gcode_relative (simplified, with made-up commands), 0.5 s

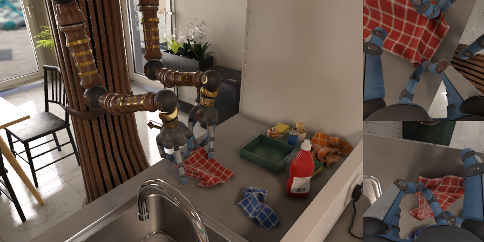R 590 -202 955, 3 18 -98, 69 71 15, 0, tips 0 -10 175, 115 0 177, 0 8 174, -116 0 177. L 591 -65 955, -2 -31 -95, -51 -82 28, 0, tips 0 9 179, 116 0 177, 2 -9 179, -115 0 177. Base. Camera 1223 -991 1686, -54 69 -48, 80 60 -3

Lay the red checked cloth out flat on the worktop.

T1 G91 G1 X-13.1 Y1.4 Z-3.8
T2 G91 G1 X-13.7 Y2.0 Z-3.8 A0.3 B0.5 C0.0 S0.0
